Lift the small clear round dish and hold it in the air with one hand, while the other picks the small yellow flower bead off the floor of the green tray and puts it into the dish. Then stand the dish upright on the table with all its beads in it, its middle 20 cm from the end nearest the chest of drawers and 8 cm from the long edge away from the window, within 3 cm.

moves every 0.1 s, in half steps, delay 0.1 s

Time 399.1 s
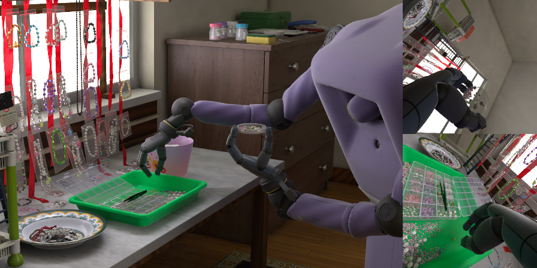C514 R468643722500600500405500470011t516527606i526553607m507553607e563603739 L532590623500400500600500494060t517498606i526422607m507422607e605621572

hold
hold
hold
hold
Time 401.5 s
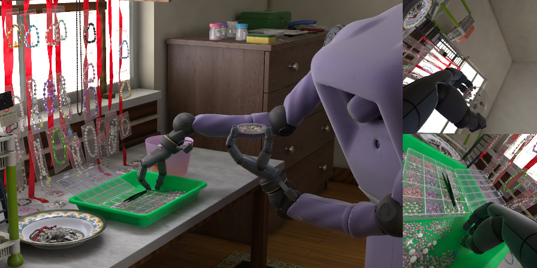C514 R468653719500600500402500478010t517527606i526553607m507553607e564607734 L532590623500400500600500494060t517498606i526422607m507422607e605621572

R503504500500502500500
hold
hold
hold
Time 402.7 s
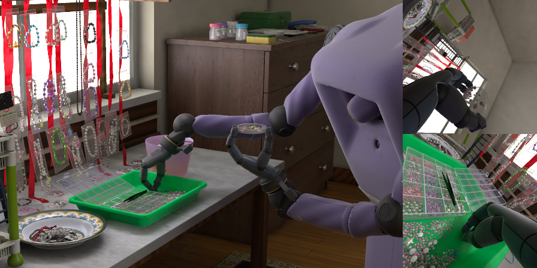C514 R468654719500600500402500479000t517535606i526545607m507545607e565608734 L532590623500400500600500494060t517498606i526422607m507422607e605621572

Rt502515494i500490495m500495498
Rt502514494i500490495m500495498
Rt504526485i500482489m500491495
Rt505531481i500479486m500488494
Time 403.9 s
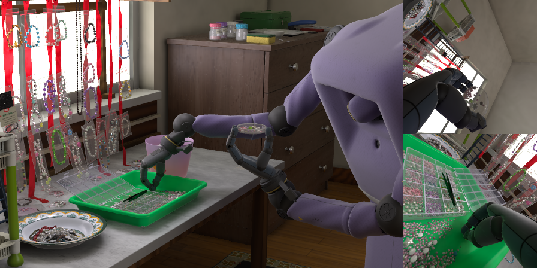C514 R468654719500600500402500479000t517539605i526543606m507543606e565608734 L532590623500400500600500494060t517498606i526422607m507422607e605621573

hold
Rt501504499
Rt501506498i500496498m500498499
Rt501504498i500497498m500499499
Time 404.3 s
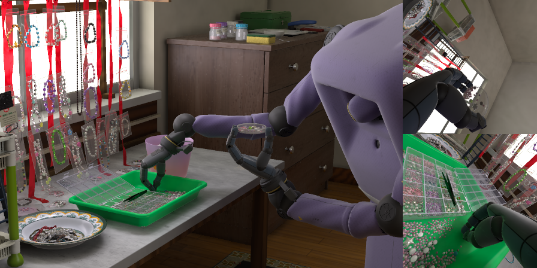C514 R468654719500600500402500479000t517537605i526544606m507544606e565608734 L532590623500400500600500494060t517498606i526422607m507422607e605621573

hold
Rt501505498i500496498
Rt501506498m500498499
Rt501507498i500495498
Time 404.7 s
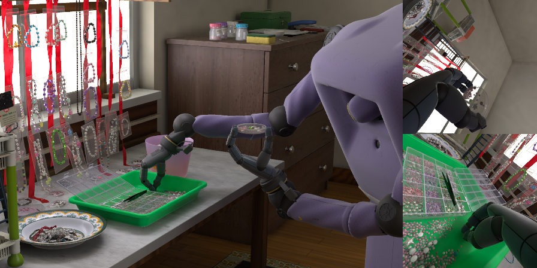C514 R468654719500600500402500479000t517537604i526544606m507544606e565608734 L532590623500400500600500494060t517498606i526422607m507422607e605621572

Rt500501500i500499500m500499500
Rt501508497i500494497m500497499
Rt501510496i500493496
Rt501511496i500492496m500496498
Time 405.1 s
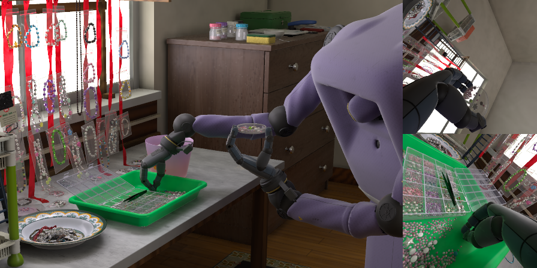C514 R468654719500600500402500479000t517538605i526544606m507544606e565608734 L532590623500400500600500494060t517498606i526422607m507422607e605621572

hold
Rt501505498i500496498m500498499
Rt501503499i500497499m500499500
hold
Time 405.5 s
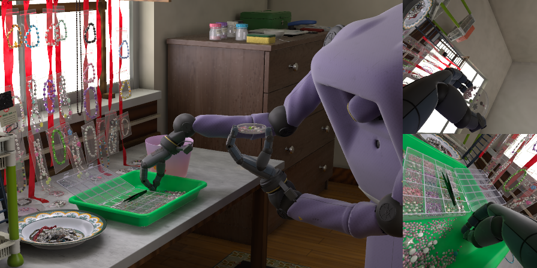C514 R468654719500600500402500479000t517538605i526543606m507543606e565608734 L532590623500400500600500494060t517498606i526422607m507422607e605621572

Rt501505498i500496498
Rt501506498m500498499
Rt501507497i500495497
Rt501508497i500494497m500497498
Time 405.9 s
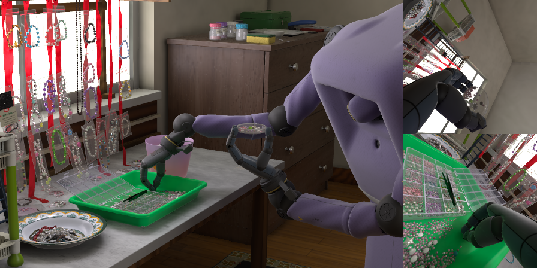C514 R468654719500600500402500479000t517538605i526544606m507544606e565608734 L532590623500400500600500494060t517498606i526422607m507422607e605621572

Rt501509497
Rt501510496i500493496
Rm500497498
Rt501505498i500496498m500498499
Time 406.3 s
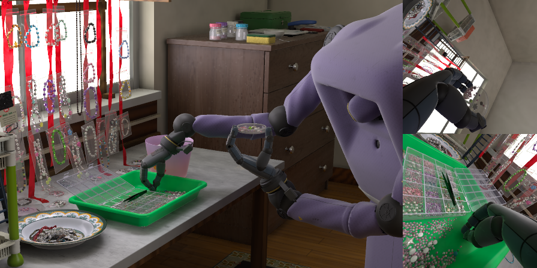C514 R468654719500600500402500479000t517538605i526543606m507543606e565608734 L532590623500400500600500494060t517498606i526422607m507422607e605621572

Rt501503499i500497499m500499500
hold
Rt501505498i500496498m500498499
Rt501506498i500495498
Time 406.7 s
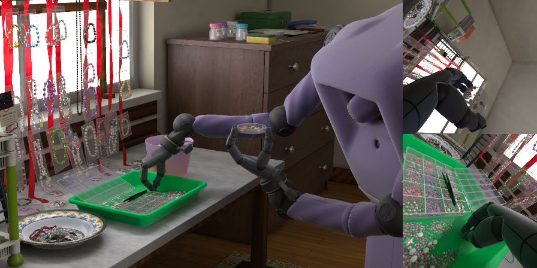C514 R468654719500600500402500479000t517538605i526544606m507544606e565608734 L532590623500400500600500494060t517498606i526422607m507422607e605621572

Rt501507497i500494497
Rt501508497m500497499
Rt501509496i500493496m500497498
Rt501510496m500496498
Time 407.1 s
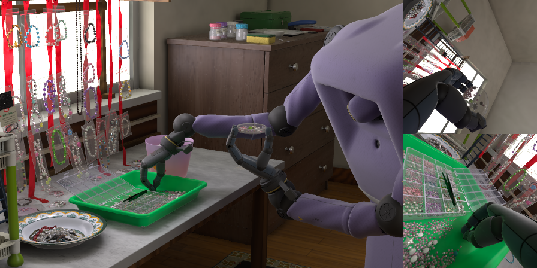C514 R468654719500600500402500479000t517538605i526544606m507544606e565608734 L532590623500400500600500494060t517498606i526422607m507422607e605621572

Rt501511496i500492496
hold
Rt502512495i500491495m500496498
Rt501509496i500493496m500497498
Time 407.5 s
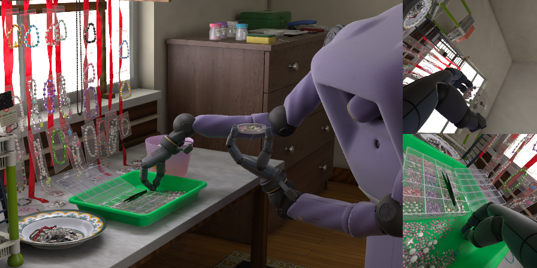C514 R468654719500600500402500479000t517539605i526543606m507543606e565608734 L532590623500400500600500494060t517498606i526422607m507422607e605621572

Rt501506498i500495498m500498499
Rt501507497i500494497m500497499
R502498499t501509497i500493497
R502496499t501510496i500492496m500496498
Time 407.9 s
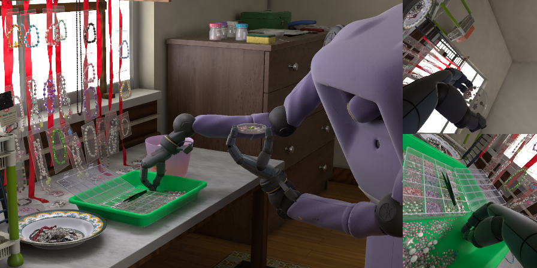C514 R468654719500600500402500479000t517538605i526544606m507544606e565608734 L532590623500400500600500494060t517498606i526422607m507422607e605621572

R503490500t501511496
R503486500
R501480502t501511495i500491495m500496498
R501476504
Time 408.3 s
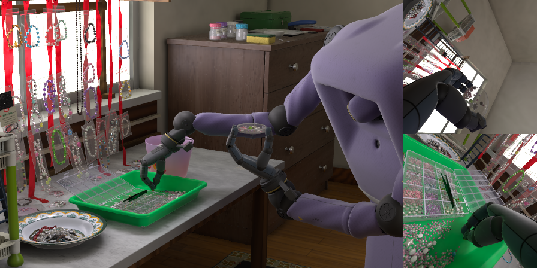C514 R468652719500600500402500479000t517539605i526543606m507543606e565607735 L532590623500400500600500494060t517498606i526422607m507422607e605621572

R500470507t501509496i500493496
R500466507t500503499i500497499m500499500
R500470507t500499500i500499500m500501500
R501476504
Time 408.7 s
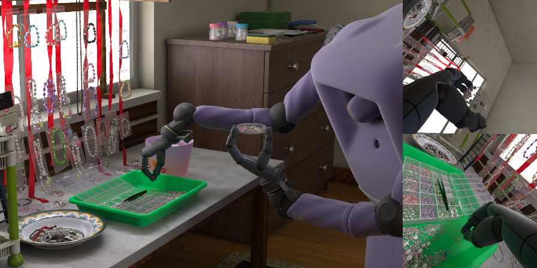C514 R468645721500600500402500479000t517538605i526544606m507544606e565606737 L532590623500400500600500494060t517498606i526422607m507422607e605621572

R501488502i500499499
hold
Rt501501499
R502500499501498502500
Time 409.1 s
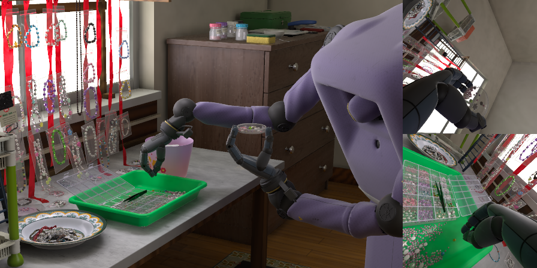C514 R468643721500600500402500479000t517537605i526544606m507544606e564605738 L532590623500400500600500494060t517498606i526422607m507422607e605621572

hold
R502500499500500500500i500499500
hold
hold
